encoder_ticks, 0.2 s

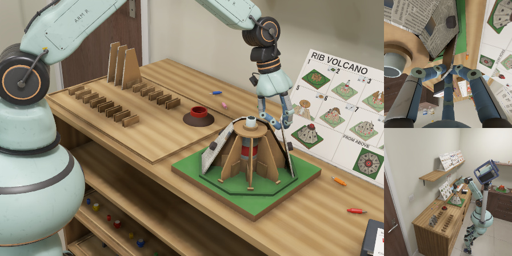R joints 30 37 85 -19 39 30, 503 -369 963, 8 -35 -93, 69 -66 30, 4, tips 0 -12 146, 6 6 146, -7 6 145. Torso joints 287. Base. Camera -461 -985 1567, 62 62 -49, 71 -70 3
2386,2467,3016,1833,2495,2389,4,0,-12,146,6,6,146,-7,6,145,287,0,0,2048

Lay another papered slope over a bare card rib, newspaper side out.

2388,2469,3005,1848,2518,2371,20,0,-23,146,16,11,146,-16,11,145,287,0,0,2048
